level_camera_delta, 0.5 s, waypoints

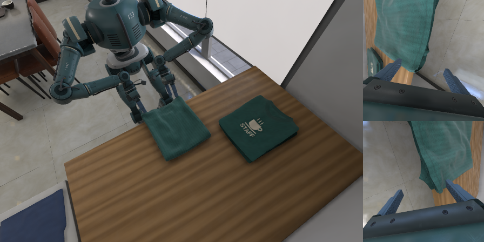R -280 830 579, 40 74 -54, 38 -67 -63, 108. L -103 830 683, 29 74 -61, -40 67 62, 108. Base. Camera 849, -5 86 51, 100 6 0

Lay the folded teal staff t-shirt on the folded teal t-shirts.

R523511453493500497500 L526511457493500496500 B500500500
